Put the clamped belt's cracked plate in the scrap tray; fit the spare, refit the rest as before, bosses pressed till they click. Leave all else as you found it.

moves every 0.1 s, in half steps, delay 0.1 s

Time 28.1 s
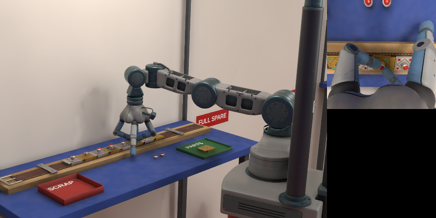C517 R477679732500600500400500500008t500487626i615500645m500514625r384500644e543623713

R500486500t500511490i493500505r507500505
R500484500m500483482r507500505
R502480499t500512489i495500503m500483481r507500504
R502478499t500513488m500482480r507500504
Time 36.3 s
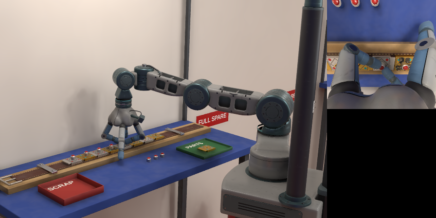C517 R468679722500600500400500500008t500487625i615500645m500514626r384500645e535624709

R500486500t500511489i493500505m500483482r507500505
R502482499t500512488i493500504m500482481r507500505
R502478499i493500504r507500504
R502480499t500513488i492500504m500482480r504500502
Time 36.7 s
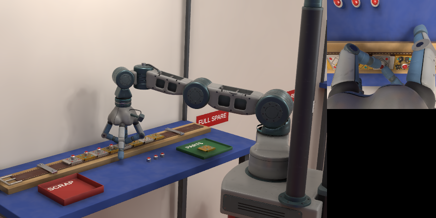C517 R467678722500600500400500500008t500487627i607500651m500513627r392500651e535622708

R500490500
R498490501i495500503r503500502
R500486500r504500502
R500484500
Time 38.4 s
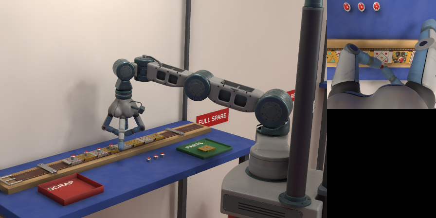C517 R468671722500600501400500500008t500487627i622500640m500513628r381500642e535615708

hold
hold
hold
R503494495500502500500
R509490487500506500500
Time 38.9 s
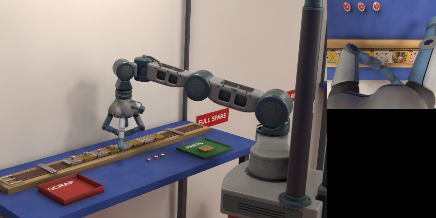C517 R468671722500600501400500500008t500487627i626500636m500513628r374500636e535615708

R518490474500510500500
R527492463500514500500
R539496446500520500500
R547500431498526501500
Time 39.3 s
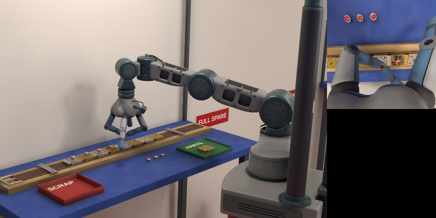C517 R471669717500600501400499507008t500487627i626500636m500513628r374500636e539614705

R553510423498530499500
R551524423499530498500
R541544439499528498500
R529556456498524499500
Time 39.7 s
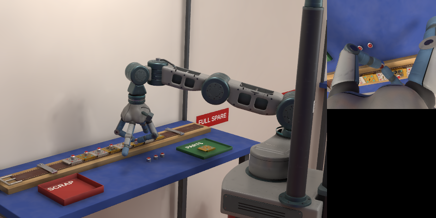C517 R481671702499600501404499527008t500487627i626500636m500513628r374500636e550616695

R515554479498520501500
R506542492500514500500
R501532498
R500524500
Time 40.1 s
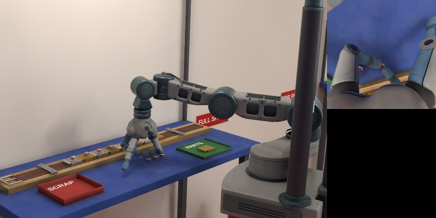C517 R486682696500600501409499542008t500487627i626500636m500513628r374500636e554627689

R500516500
R500508500
hold
R500502500
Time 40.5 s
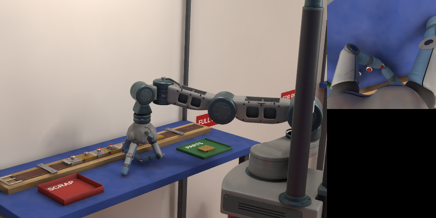C517 R486686696500600501409500542008t500487627i626500636m500513628r374500636e554630689

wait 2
Rt500509492m500486485
R500502500t500503497m500495495
Rt500499500m500501500
R500498500t500497500m500504500
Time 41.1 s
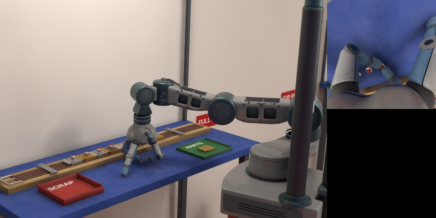C517 R486686696500600501409500542008t500487627i626500636m500513627r374500636e554630689

R500488500t500494500m500506500
R500478500t500492500i499500501m500509500r501500501
R496466501500494500500i498500502m500506500
R488456508500488500500r502500502
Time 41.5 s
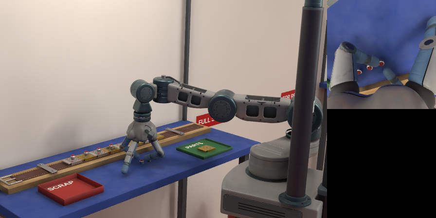C517 R486683696500600501409500542022t500480627i626500636m500520627r374500636e554628689

R466452520500480500500
R445454534500474500500
R425470544500468500500
R416486548500468500500
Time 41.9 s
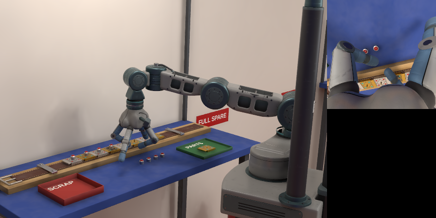C517 R477673701500600500404500526026t500478627i624500637m500522628r376500638e548619694

R416498548500470500500
R425504544500472500500
R447512532502478501500
R468518519502486501500
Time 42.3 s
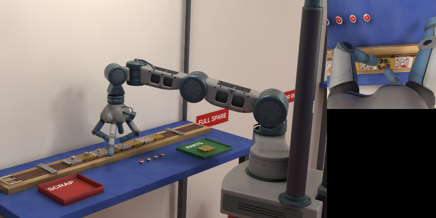C517 R461673710501600499400501505026t500478627i624500637m500522628r376500638e531615702

R486524510
R495526504501498502500
R500522500
R500512500
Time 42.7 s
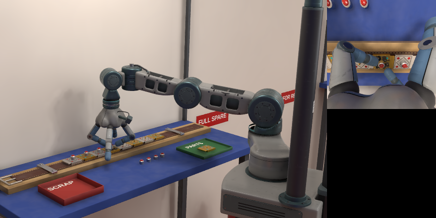C517 R458678712500600500400500500026t500478627i624500637m500522628r376500638e526621704

R501506502
hold
hold
hold
Rt500505500m500495500
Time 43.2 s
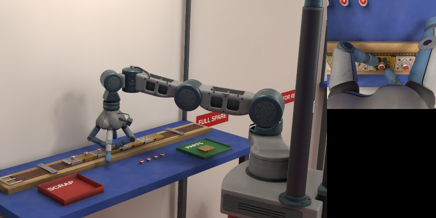C517 R458679712500600500400500500026t500478627i624500637m500522628r376500638e527623704

hold
Rt500505500m500495500
Rt500505500m500495500
Rt500505500m500495500
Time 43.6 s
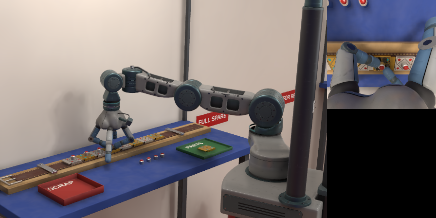C517 R458679712500600500400500500015t500483627i624500637m500517628r376500638e527623704

Rt500501500m500499500
Rt500503496i498500502m500493493r503500503
Rt500508491i496500504m500486485r506500505
Rt500511488i493500506m500482480r507500506
R502494499i493500505m500483483r507500505
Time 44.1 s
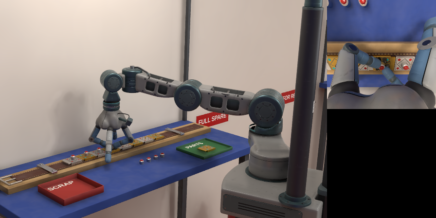C517 R458679712500600500400500500010t500486626i623500639m500515626r378500640e526623704

R502490499t500510491i493500505r507500505
R502486499i493500505r507500505
R502482499t500511491i493500505m500483483r507500505
R502480499t500511489i493500505m500482481r507500505
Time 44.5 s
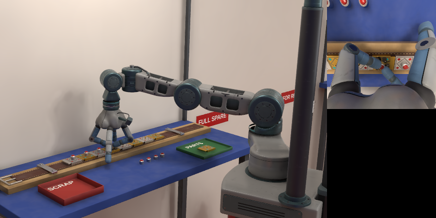C517 R458679712500600500400500500008t500487626i614500645m500514627r387500646e526622704

R500478500t500512488i493500505r507500504
R500486500t500512489i493500504r507500504
R500488500i492500504r508500504
R499486498i492500504r507500504
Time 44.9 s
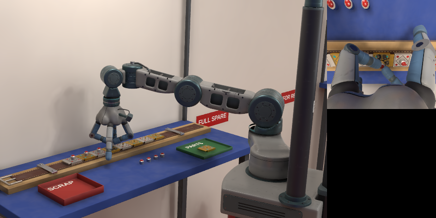C517 R458675712500600500400500500008t500487627i606500651m500514627r395500652e527619704

R500484500
R500484500
R500486500
hold
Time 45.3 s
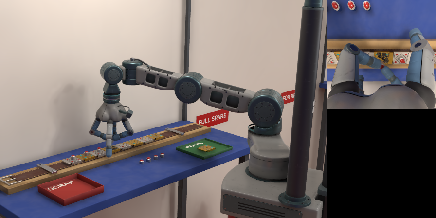C517 R458672712500600500400500500008t500487627i599500655m500514627r401500655e527616704

hold
R500500500
hold
Rt500512490i508500496m500482480r492500495
Ri518500489r484500490
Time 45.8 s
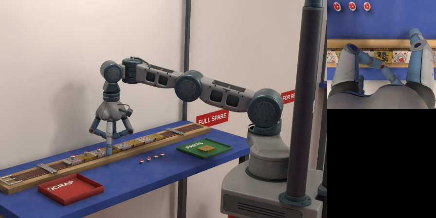C517 R458671712500600500400500500008t500487627i598500655m500514627r402500656e527615704

Ri518500489r482500489
Ri516500488r483500488
Ri513500489r486500489
Ri510500491r491500491
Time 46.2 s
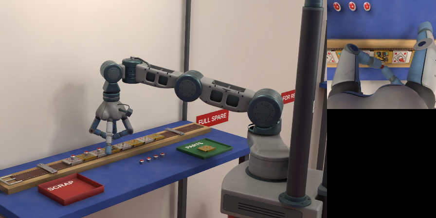C517 R458671712500600500400500500008t500487627i617500644m500514628r384500645e527615703

Rr494500494
hold
hold
hold
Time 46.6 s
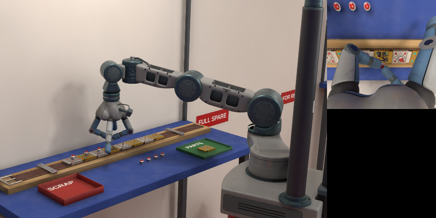C517 R458671712500600500400500500008t500487627i626500636m500514628r374500636e527615703

R505494495500502500500
R511488489500506500500
R521488478500510500500
R533494468500514500500
R547498454500520500500
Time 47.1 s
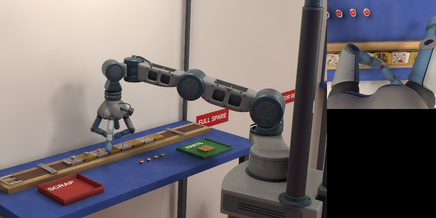C517 R460669710500600500400500504008t500487627i626500636m500514628r374500636e529613702

R558500440500526500500
R564510432500530500500
R563524435499530498500
R550544449498528499500
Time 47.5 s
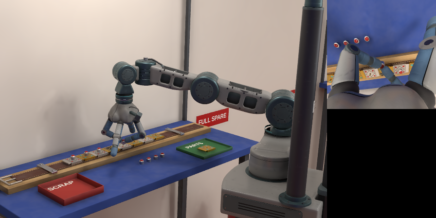C517 R471670698499600501402499522008t500487627i626500636m500514628r374500636e541615695

R533556464498526499500
R517554481498520499500
R506542492500512500500
R502532499500506500500
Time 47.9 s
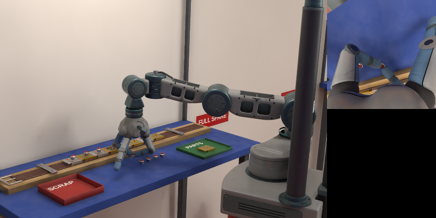C517 R479680690500600500408500540008t500487628i626500636m500514628r374500636e549624688

R502524499
R500516500
R500510500
hold
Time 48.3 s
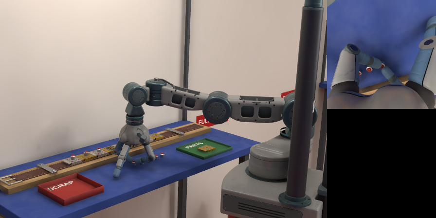C517 R479685689500600500409500542008t500487628i626500636m500514628r374500636e549630688

hold
hold
Rt500506495m500490491
R500502500t500501500m500500501r501500500
Rt500498500m500502500r501500500
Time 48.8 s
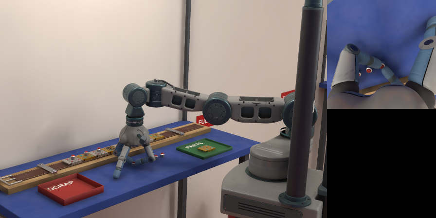C517 R479686689500600500409500542008t500487628i626500636m500514628r374500636e549630688

R498500501t500495500m500505500r499500499
R498492501t500490500i499500501m500509500r500500501
R500480500m500507500r501500501
R502464499i498500502r500500501
